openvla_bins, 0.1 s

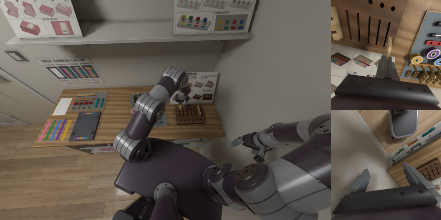R 418 201 589, 0 51 86, -93 -31 19, 94. L 122 -62 934, -3 33 94, -99 9 -6, 5. Base. Head 21 59. Camera 916, 0 -51 -86

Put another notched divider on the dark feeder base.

128 128 128 128 128 128 255 146 130 126 132 129 129 0 128 128 128 128 128
